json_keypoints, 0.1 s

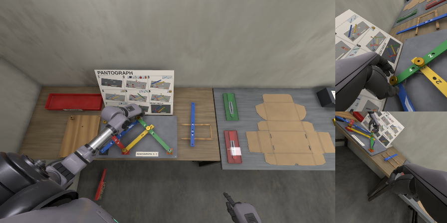R 251 -270 166, 0 0 -100, 70 71 0, 0, tips 33 78 95, 26 110 121, 5 40 64, -11 37 59, -27 36 54. L 367 362 52, 0 0 -100, -98 22 0, 38, tips 15 -20 124, 23 -73 126, 5 -73 125, -11 -40 66, -27 -38 59. Base. Head 35 68. Camera 207 33 939, 31 22 -93, 57 -82 0
{"right": {"points": [251.1, -270.0, 286.1, 244.0, -277.0, 166.1, 258.1, -262.8, 166.1], "thumb": [33.2, 78.0, 95.0], "index": [26.5, 110.3, 121.2], "middle": [5.0, 39.8, 64.1], "ring": [-11.2, 37.0, 58.7], "little": [-26.8, 36.2, 54.4]}, "left": {"points": [367.8, 362.0, 171.6, 339.0, 368.0, 51.7, 395.5, 355.2, 51.5], "thumb": [15.1, -20.5, 124.3], "index": [22.8, -73.3, 125.7], "middle": [5.0, -73.4, 125.4], "ring": [-11.3, -40.4, 65.9], "little": [-27.1, -37.7, 59.2]}, "base": [0.0, 0.0, 0.000], "head": [0.611, 1.185]}

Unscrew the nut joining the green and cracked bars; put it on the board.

{"right": {"points": [251.1, -270.0, 286.1, 244.0, -276.9, 166.1, 258.0, -262.7, 166.1], "thumb": [32.9, 78.1, 94.4], "index": [26.3, 110.4, 121.2], "middle": [5.0, 40.0, 64.7], "ring": [-11.1, 37.1, 58.6], "little": [-26.6, 36.2, 54.4]}, "left": {"points": [367.7, 361.9, 167.6, 339.1, 368.0, 47.6, 395.5, 355.3, 47.5], "thumb": [15.2, -19.8, 124.3], "index": [22.6, -73.3, 125.7], "middle": [5.0, -73.5, 125.3], "ring": [-11.4, -40.4, 66.0], "little": [-27.3, -37.6, 59.3]}}
